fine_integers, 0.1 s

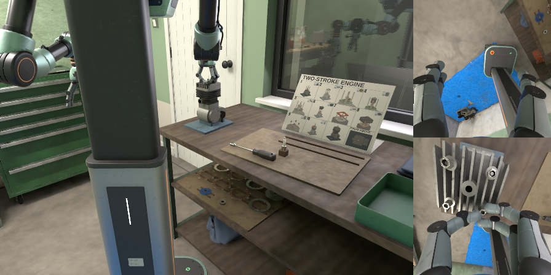R 592 -220 237, 0 1 -100, -51 -86 -1, 0, tips 0 -9 130, 12 12 133, -12 -2 127. L 277 252 240, 0 0 -100, 0 -100 0, 126, tips 0 75 145, 12 -74 147, -12 -74 147. Base. Camera -784 -250 540, 92 3 -40, 2 -100 -2
59194,-21963,23703,-30240,8255,31,0,0,-913,13021,1151,1151,13264,-1151,-219,12701,27722,25231,23995,31379,-24,-24,12610,0,7510,14547,1151,-7406,14655,-1152,-7406,14655,0,0,0

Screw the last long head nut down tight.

59181,-22002,23635,-30206,8369,-16,0,0,879,11599,1152,-1248,11758,-1152,-869,12191,27697,25204,23971,31364,-34,-34,12610,0,7510,14546,1151,-7409,14653,-1152,-7409,14653,0,-1,0
